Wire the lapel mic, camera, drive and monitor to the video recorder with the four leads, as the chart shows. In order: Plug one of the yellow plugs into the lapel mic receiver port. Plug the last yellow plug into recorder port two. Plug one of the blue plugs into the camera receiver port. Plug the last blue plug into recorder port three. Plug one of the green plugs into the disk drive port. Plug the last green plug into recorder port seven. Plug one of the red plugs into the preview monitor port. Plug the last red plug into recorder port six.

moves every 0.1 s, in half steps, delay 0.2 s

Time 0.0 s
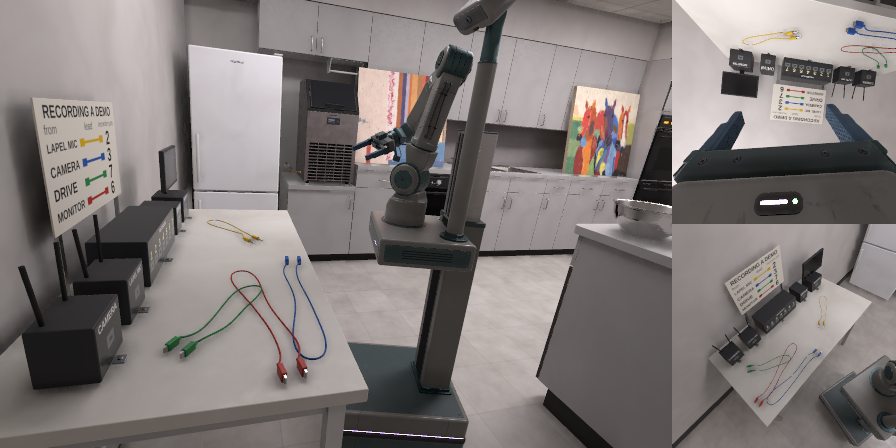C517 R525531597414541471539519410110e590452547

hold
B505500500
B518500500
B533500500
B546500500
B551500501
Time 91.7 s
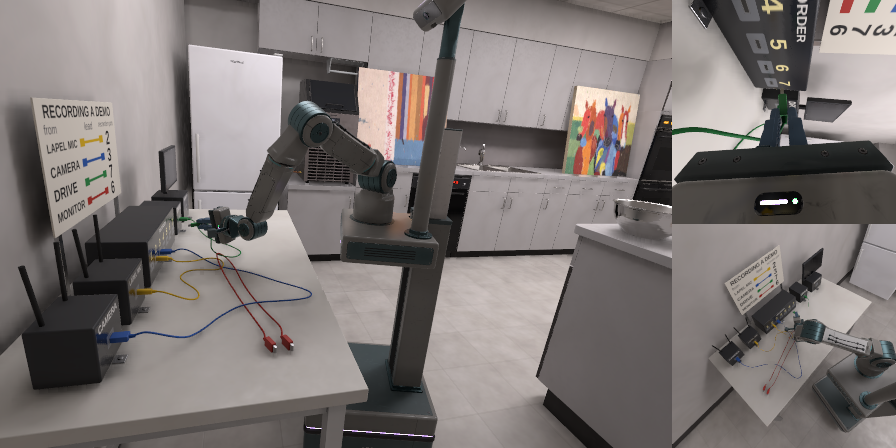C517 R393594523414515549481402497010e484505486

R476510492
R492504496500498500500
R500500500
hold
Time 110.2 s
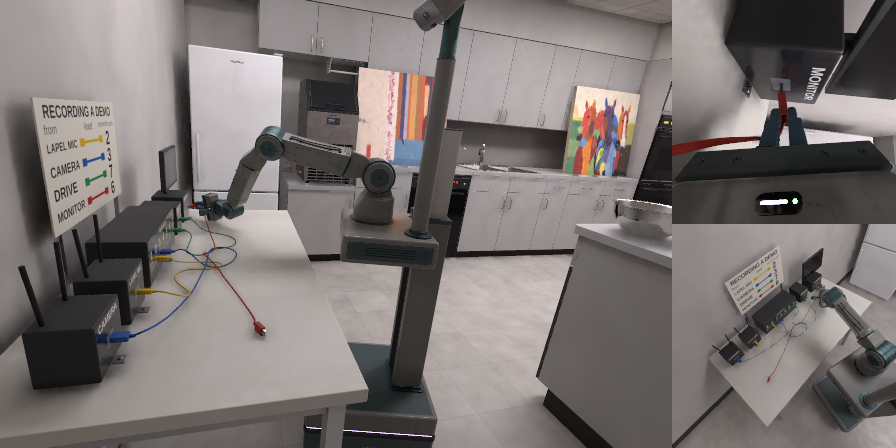C517 R356603613417513554482402495010e447525552

hold
R498500501
R497500502500502500500
R496502501
R493502497
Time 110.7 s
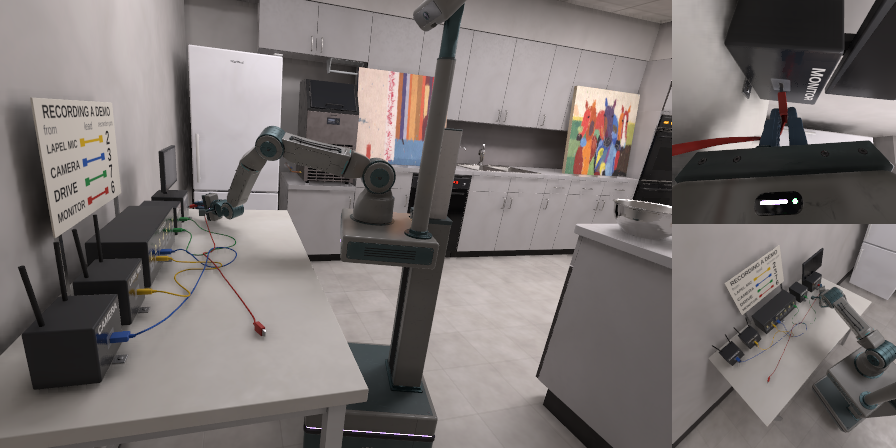C517 R355603613417513554482402495010e447525552

R491502497
R489502498
R492506498501500497500
R492512498498498494500
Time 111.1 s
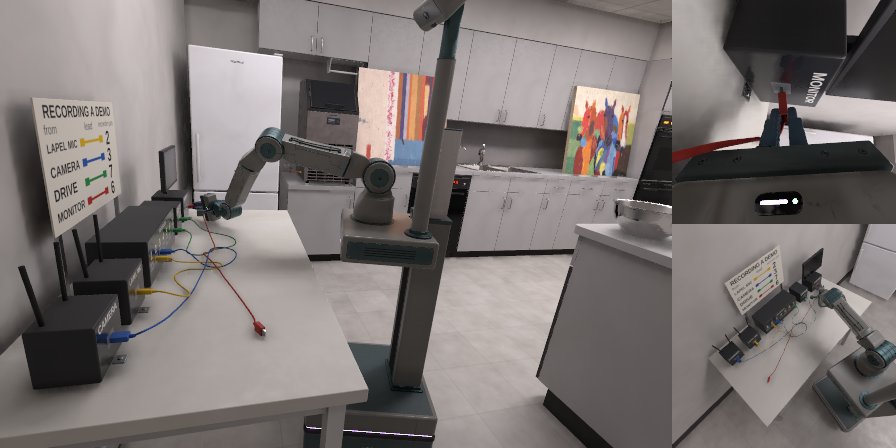C517 R354604613417512555482402496010e447526552

R491516497497498492500
R489520498498500489500
R488522496498500489500
R486522497498498489500
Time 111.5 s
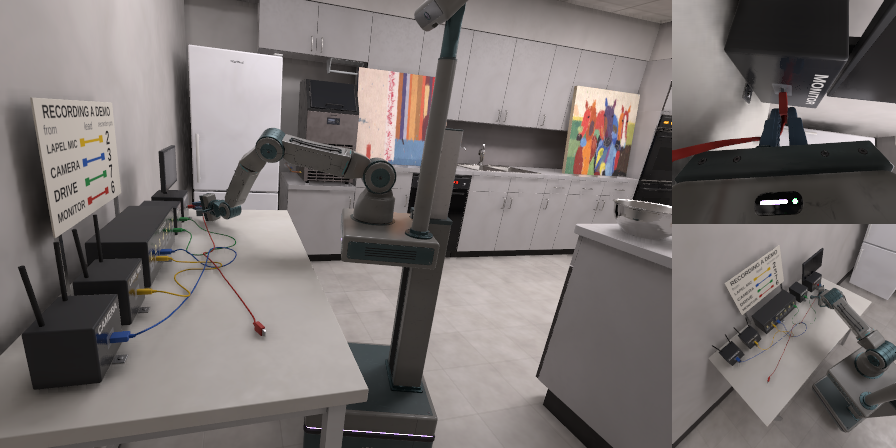C517 R353604613417514555481402496010e447527552

R484524494
R484524494
R481522493
R481520493
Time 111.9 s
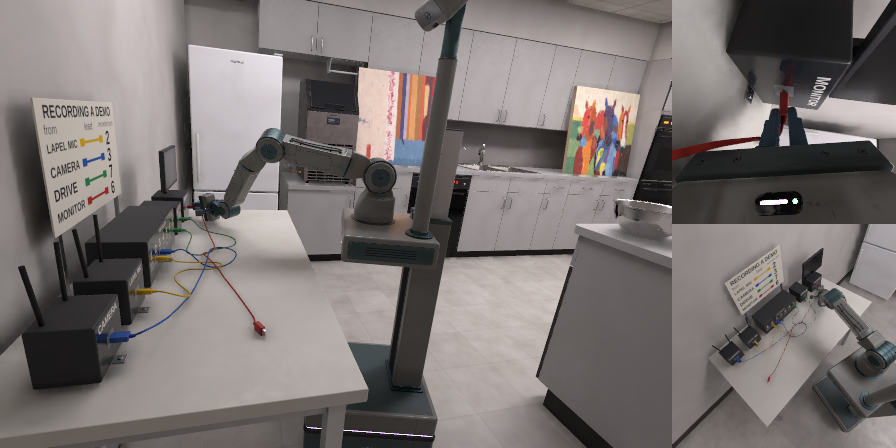C517 R353605613418515555479402496011e447527552

hold
hold
hold
R493520497
R499520498
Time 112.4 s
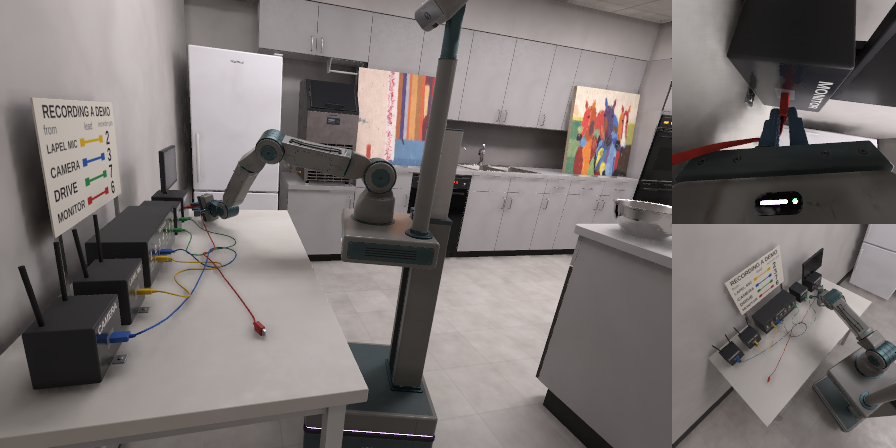C517 R352605612418516555479402496011e447528551

R501522502
R503522501
hold
hold
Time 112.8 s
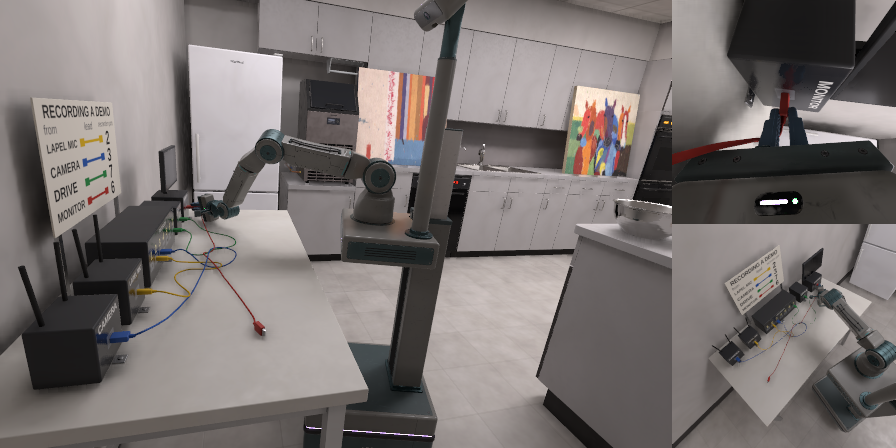C517 R352605612417515554480402496011e447528552

hold
R500514500
R497508499499500491510e503488505
R497504499497500495500
R496500498497500499509
R499494498499498503500
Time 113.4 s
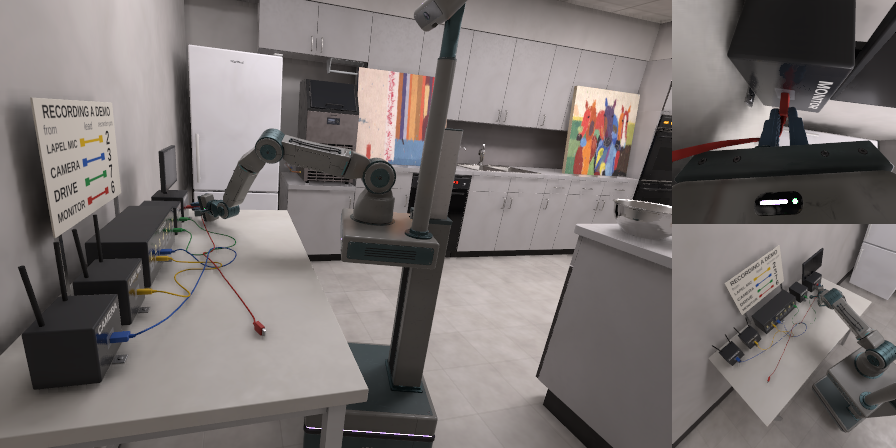C517 R352605612418517554478402496016e447527552

R501496494
R508498480500500500500
R518490462496502501500
R537468461486502504500
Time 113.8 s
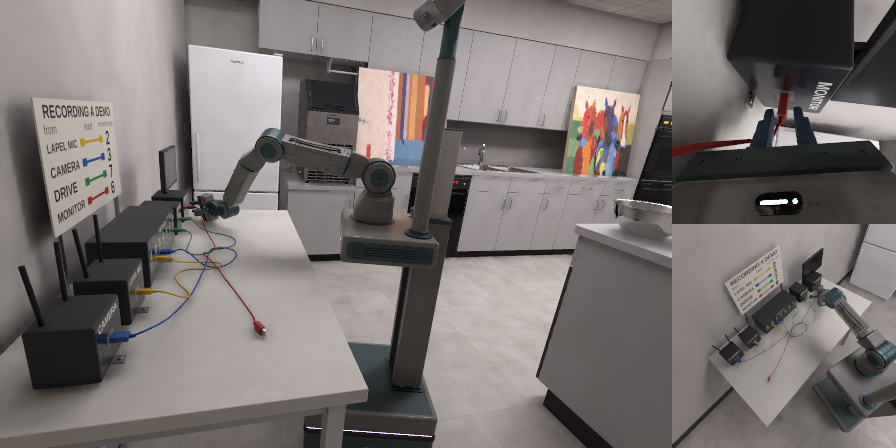C517 R352605612417516554479402497025e447527553

R554446473478502507500
R563444465471496507500
R564456441469486504500
R556476417471478500500
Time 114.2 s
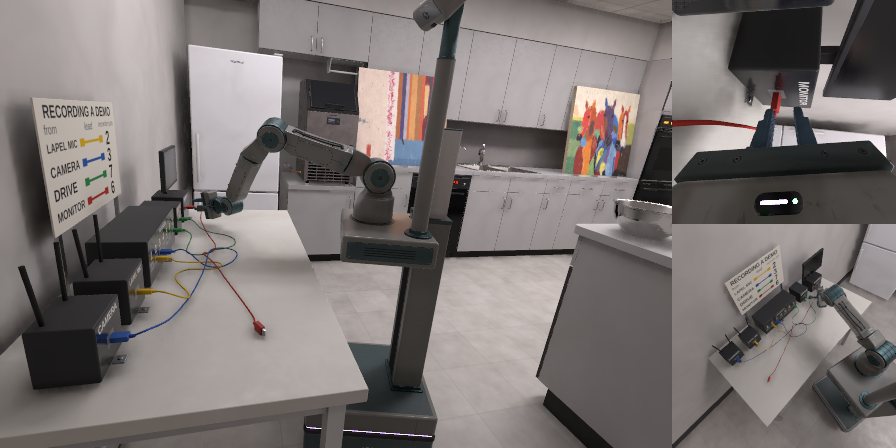C517 R359599605417519553482402506025e450515549

R548494403475472495500
R546504395478468493500e529450512
R546504395480468492500e529454514
R546504395479468490500
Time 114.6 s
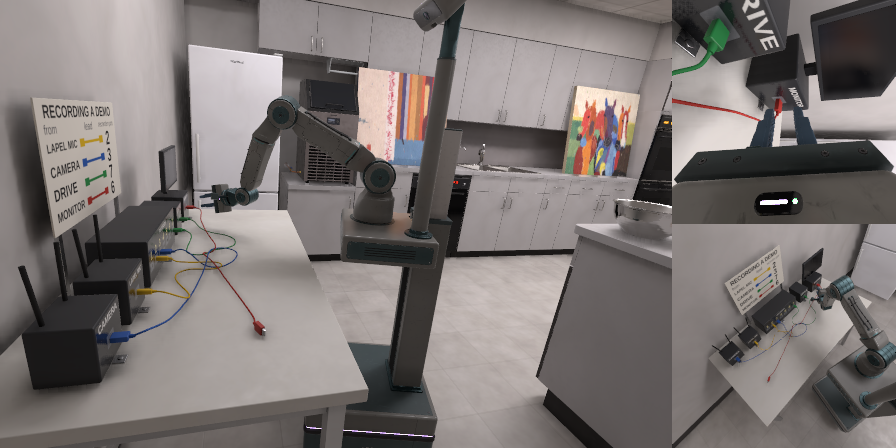C517 R371593589411528536480405524025e458497550

R546504392479466487500
R548504391481466486500
R547502394481466486500
R548504396482466483500
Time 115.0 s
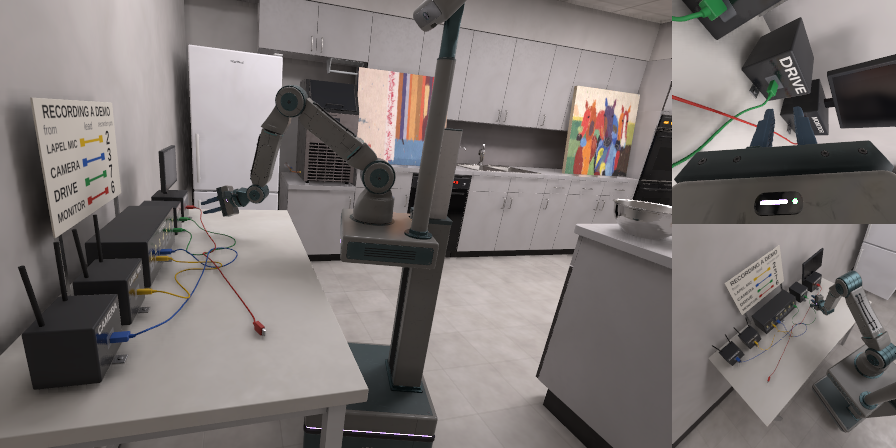C517 R381593566408538509466411531025e464488552

R550504395483468482500
R552502394486468483500
R552504394486466483500
R551504396487466480500
